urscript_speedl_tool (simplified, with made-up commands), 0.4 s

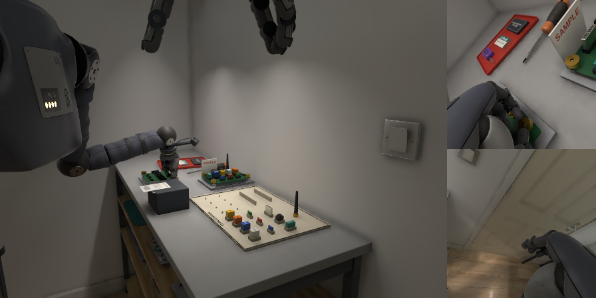R -9 -39 303, 0 100 0, 100 0 6, 96, tips 15 -12 123, 21 106 124, 4 106 125, -13 107 122, -28 104 102. L -200 381 1178, -1 100 0, 8 0 -100, 7, tips 17 -31 107, 18 -61 109, 7 -45 63, -10 -43 56, -22 -41 51. Base. Camera 414, 0 21 98, 100 0 0

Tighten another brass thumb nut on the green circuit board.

right: speedl(in_tool([0.000, 0.000, 0.000, 0.00, 0.00, 0.00]), a=5)
right: rq_move(0)
right: set_thumb([0.000, 0.000, 0.000])
right: set_index([0.000, 0.000, 0.000])
right: set_middle([0.000, 0.000, 0.000])
right: set_ring([0.000, 0.000, 0.000])
right: set_little([0.000, 0.000, 0.000])
left: speedl(in_tool([0.002, -0.005, 0.000, 0.00, 0.01, 1.83]), a=5)
left: rq_move(255)
left: set_thumb([0.000, 0.000, 0.000])
left: set_index([0.000, 0.000, 0.000])
left: set_middle([0.000, 0.000, 0.000])
left: set_ring([0.000, 0.000, 0.000])
left: set_little([0.000, 0.000, 0.000])
set_base([0.000, 0.000, 0.000])
